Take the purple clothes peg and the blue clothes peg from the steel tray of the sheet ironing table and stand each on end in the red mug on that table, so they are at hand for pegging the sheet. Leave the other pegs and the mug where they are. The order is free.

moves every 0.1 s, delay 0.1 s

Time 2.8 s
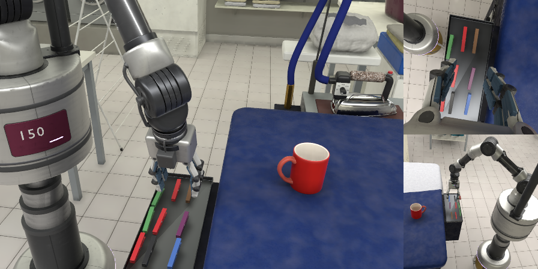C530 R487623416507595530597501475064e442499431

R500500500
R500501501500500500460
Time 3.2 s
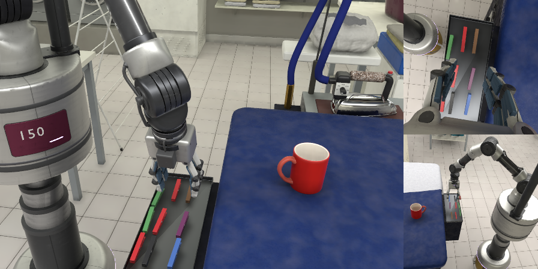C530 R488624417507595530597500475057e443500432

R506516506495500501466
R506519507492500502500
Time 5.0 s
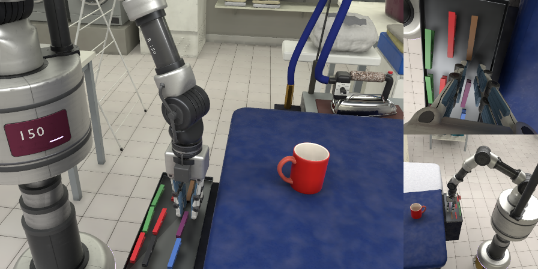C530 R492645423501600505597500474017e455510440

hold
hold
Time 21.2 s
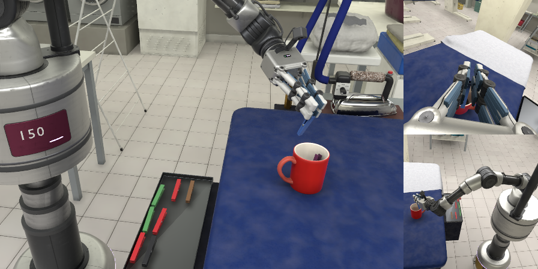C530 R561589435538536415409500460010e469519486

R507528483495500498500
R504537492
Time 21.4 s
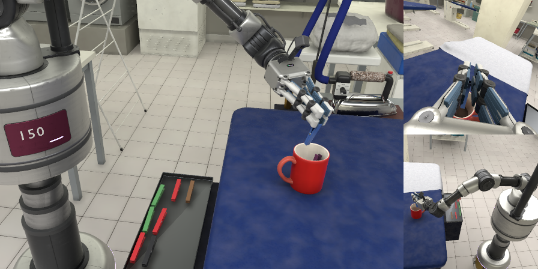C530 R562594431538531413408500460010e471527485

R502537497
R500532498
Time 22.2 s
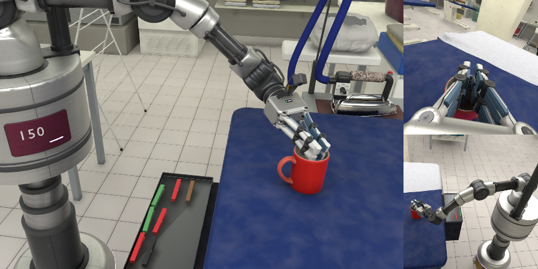C530 R563611429538531413408500460010e472543484

R500502500500500500505
hold
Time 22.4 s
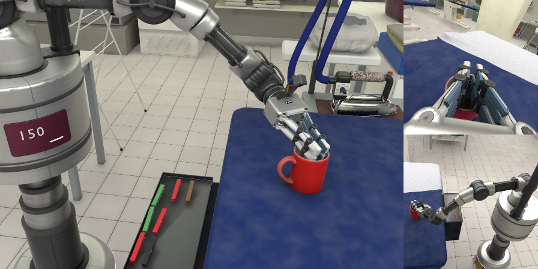C530 R563612429538531413408500460012e472543484

hold
hold
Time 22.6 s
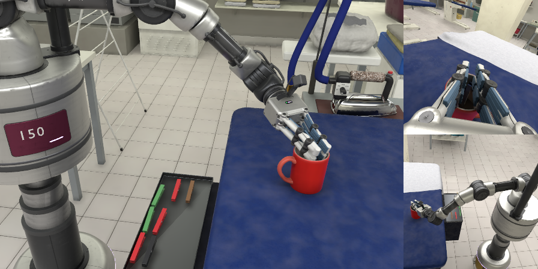C530 R563612430538531413408500460015e472543484

hold
R499496501
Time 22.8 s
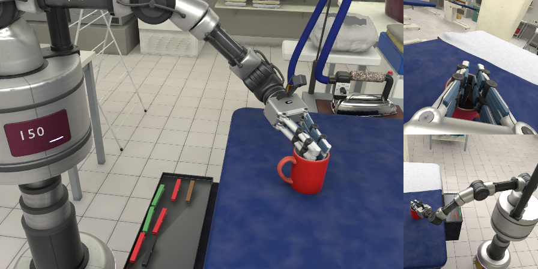C530 R563612430538531413408500460015e472543484

R499490502
R499481503
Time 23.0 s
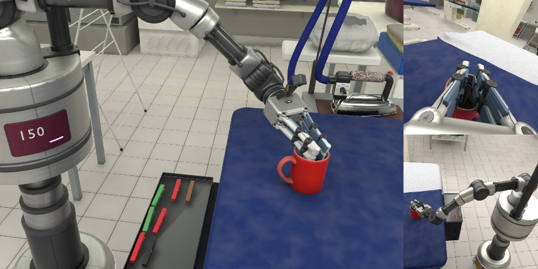C530 R563610430538531413408500460015e472541484

R499475504500500500540
R499468503503498501540
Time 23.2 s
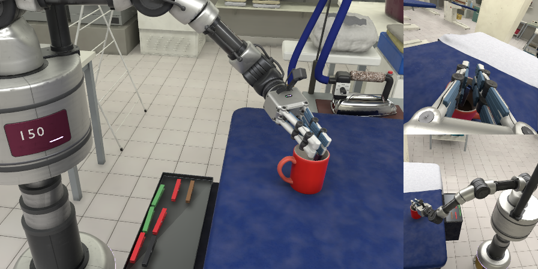C530 R563607430539531413409500460015e472539484

R499465503506495501540
R498467501510492501540
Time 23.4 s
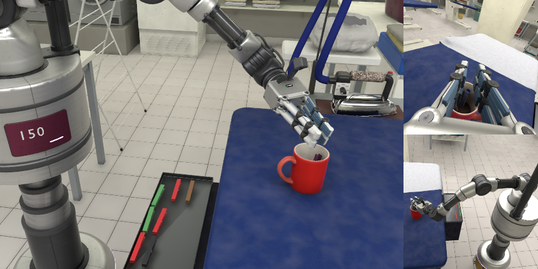C530 R562598431541534416410501456027e471526484

R497476501513489502540
R497482501515488503540
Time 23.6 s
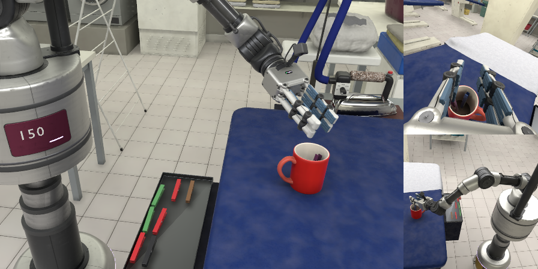C530 R562593432547542422414505450044e468515481

R496485502515488503540
R494486503516488503537
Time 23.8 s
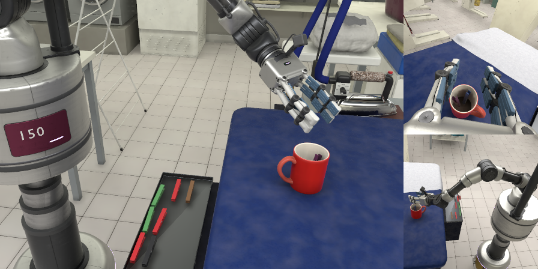C530 R561590432553550432418509443062e464505478

R493487503516488503500
R492488503515488503500
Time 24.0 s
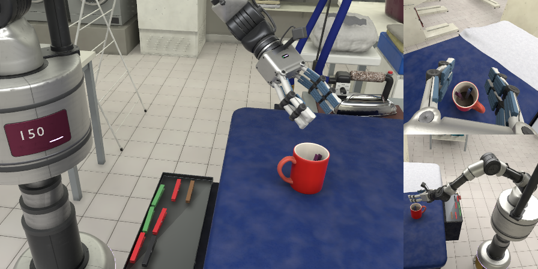C530 R560588433556557440422512439076e462501477

R492488503515488503500
R490488504515487503500
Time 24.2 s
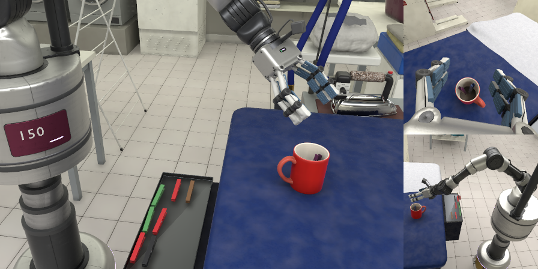C530 R558585434560565454428519433090e455492472

R489487504515488502500
R490490503511491502500
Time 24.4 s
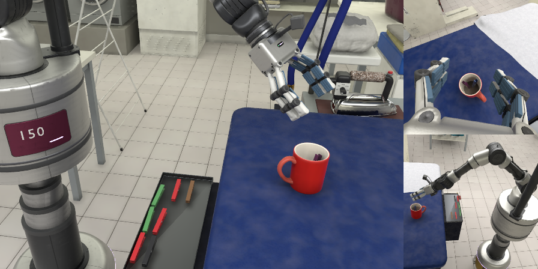C530 R556583434562569463433523430090e453489470

R494493502507494501500
R496496502505496501500
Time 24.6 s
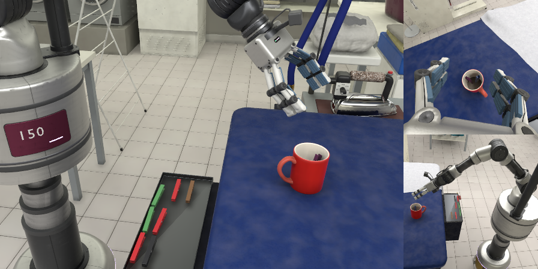C530 R554580435564572472437528428090e450486467

R495496501504497501500
R495494501504497501500
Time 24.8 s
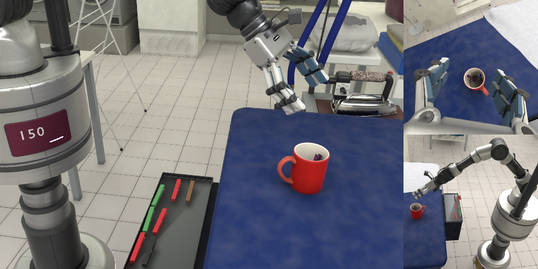C530 R554580435564573476438530427090e448484466

R494493502503497501500
R494491503503497500500
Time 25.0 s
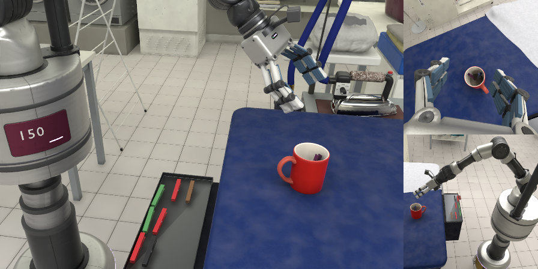C530 R552578435564574479440532427090e446482465

R494493502
R497497501
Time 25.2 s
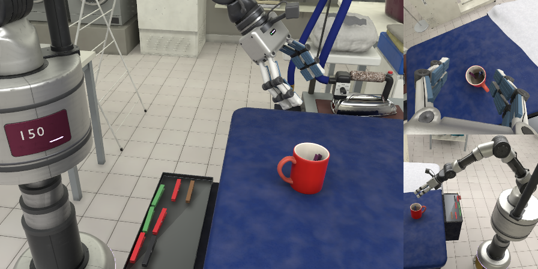C530 R551576436565574481441533426090e445481465

hold
hold
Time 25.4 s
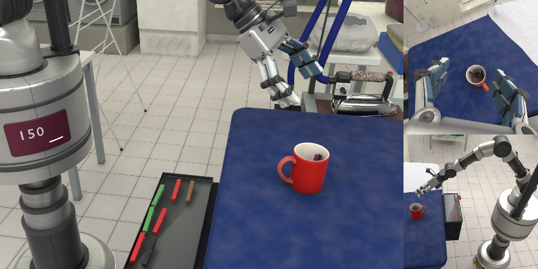C530 R551576436565574482441533426090e445481465

hold
hold
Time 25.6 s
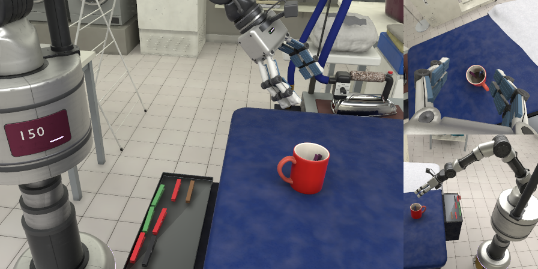C530 R551576436565574482441533426090e445481465

hold
hold
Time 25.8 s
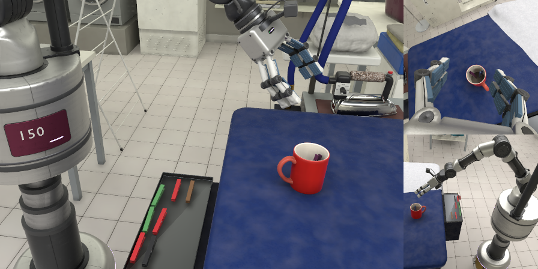C530 R551576436565574482441533426090e445481465

hold
hold
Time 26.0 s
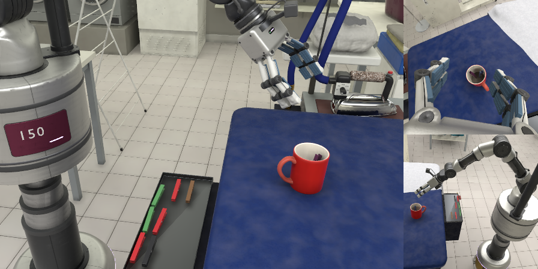C530 R551576436565574482441533426090e445481465

hold
hold
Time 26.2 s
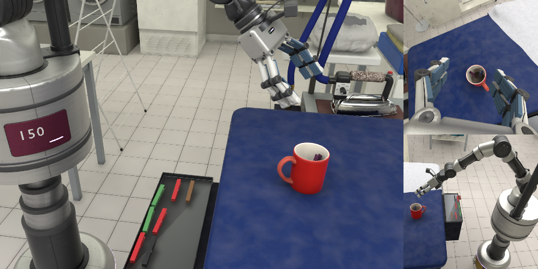C530 R551576436565574482441533426090e445481465

hold
hold
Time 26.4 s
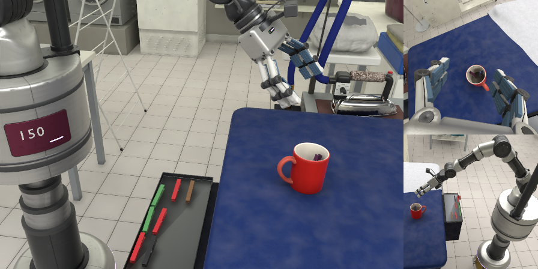C530 R551576436565574482441533426090e445481465

done
